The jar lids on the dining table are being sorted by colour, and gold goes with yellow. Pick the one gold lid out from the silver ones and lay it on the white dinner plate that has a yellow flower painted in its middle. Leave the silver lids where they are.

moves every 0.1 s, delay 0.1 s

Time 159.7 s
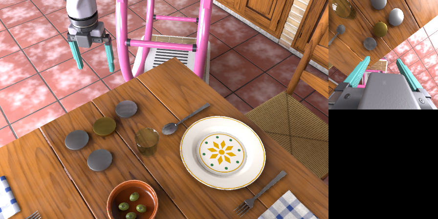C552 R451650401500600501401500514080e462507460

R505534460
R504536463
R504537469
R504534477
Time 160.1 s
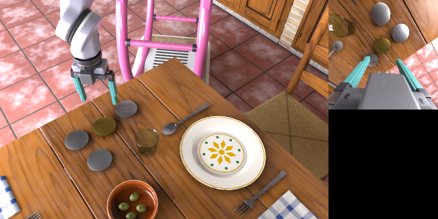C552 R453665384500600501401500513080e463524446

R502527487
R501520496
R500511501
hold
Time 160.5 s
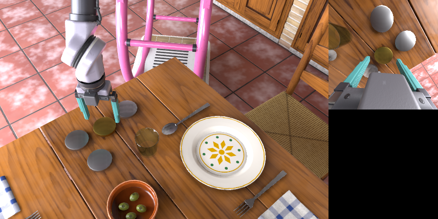C552 R454677379500600501401500513080e463536439

hold
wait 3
R501497502
hold
hold
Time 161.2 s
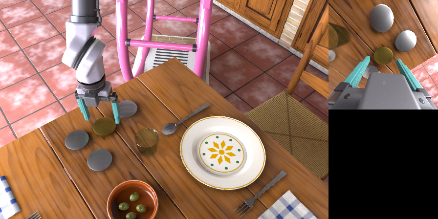C552 R454677380500600500401500513080e463537439

hold
R500507502
R500516503
R500521502
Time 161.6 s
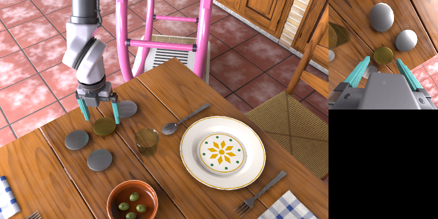C552 R454679380500600500401500513080e463537438

R500519501
R501513501
R501507501
hold
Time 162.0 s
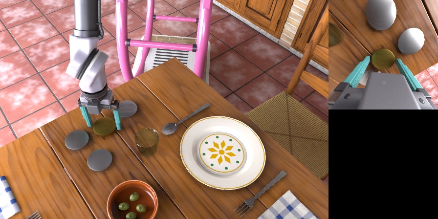C552 R454686380500600500401500513080e462543436

hold
R500499501500500500460
R500499501500500500460
R501499501500500500460
R501498501
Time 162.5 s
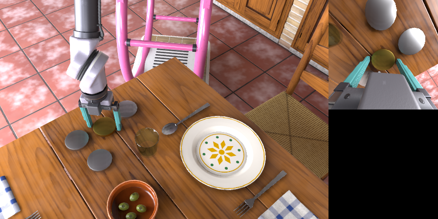C552 R454687380500600500401500513080e462544436

hold
R500498501500500500490
R501496501500500500490
R502486500500500500490
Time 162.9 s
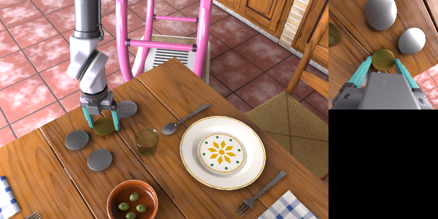C552 R454687380500600501401500513068e462544436

R504473500
R510464498
R515463497
R512476498
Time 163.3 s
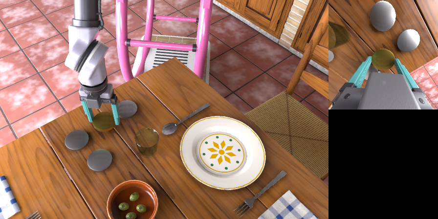C552 R456678380500600500401500513068e464537438

R504490500
R500498501
hold
hold
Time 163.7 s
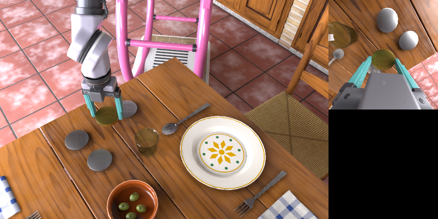C552 R458672379500600501401500513068e466533440

hold
R508489499
R518479496
R532474493
R541477490
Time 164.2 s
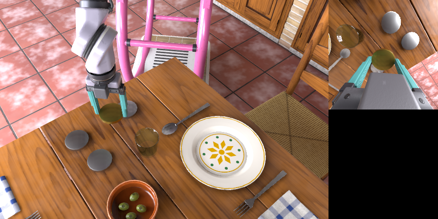C552 R463667378500600500401500513068e468530441

R548481489
R550488489
R552494488
R552499487
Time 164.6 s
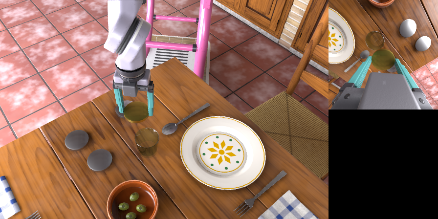C552 R483660373500600501401500513068e480528442

R552503488
R552505488499500500500
R551509488
R550511488
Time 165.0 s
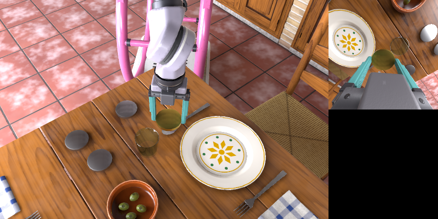C552 R505662367500600500401500513068e493534440

R549515488
R548517488
R547521489
R545523490
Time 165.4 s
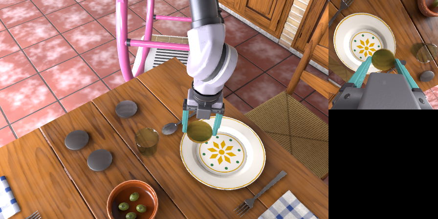C552 R526669362500600500401500513068e506546438

R540525491
R532525493
R518523496
R506518499
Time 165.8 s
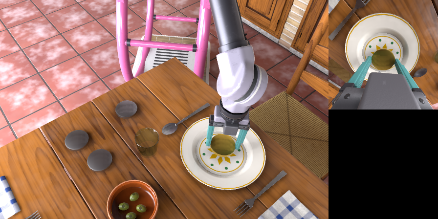C552 R541680358500600500401500513068e515562436

R500512500
R499507501
hold
R500499501
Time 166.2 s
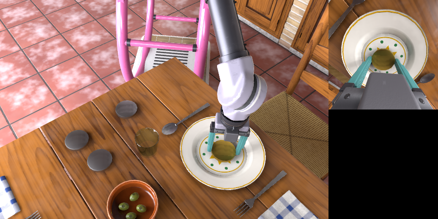C552 R542686358500600500401500513068e516569435

hold
hold
R500499501500500500512
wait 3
R500498501
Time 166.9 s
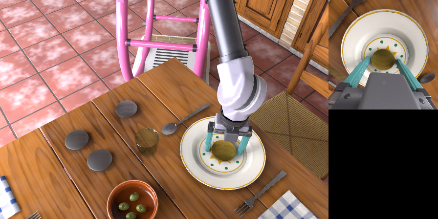C552 R542686358500600500401500513080e516569435

hold
R500492501
R500481501
R500467501
R500456501
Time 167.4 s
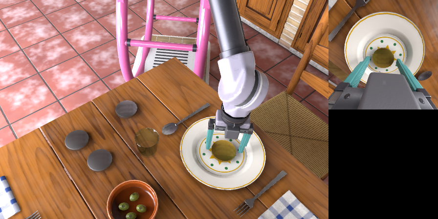C552 R542681358500600500401500513080e516566436

R500452501
R500457501
R499470501
R499485501
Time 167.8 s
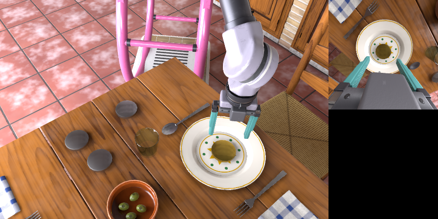C552 R542663358500600500401500513080e515553438

hold
R500499501
hold
hold
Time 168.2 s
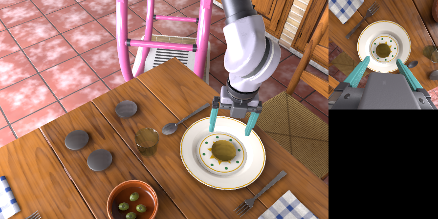C552 R542661358500600500401500513080e515551439

hold
hold
hold
hold
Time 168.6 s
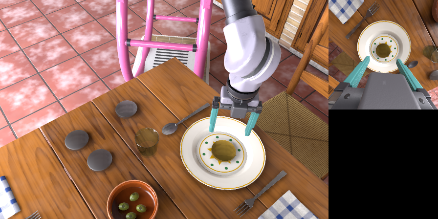C552 R542661358500600500401500513080e515551439

hold
hold
hold
hold
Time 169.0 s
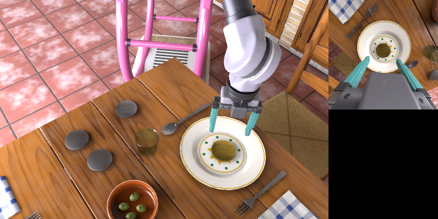C552 R542661358500600500401500513080e515551439

done
